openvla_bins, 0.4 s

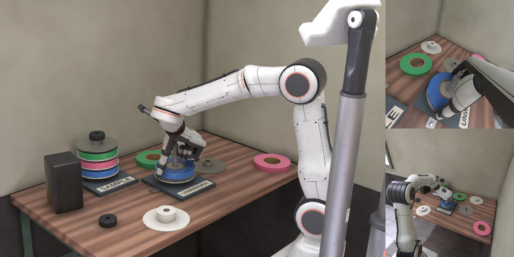R -58 124 1681, -22 85 47, 65 -24 72, 90, tips 21 -9 177, 21 142 178, 9 64 89, -14 61 80, -31 59 72. Base. Camera 757, 2 -94 -34

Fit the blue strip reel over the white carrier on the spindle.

128 134 129 130 128 127 141 128 128 128 128 128 128 128 128 128 128 128 128 128 128 128 128 128 128
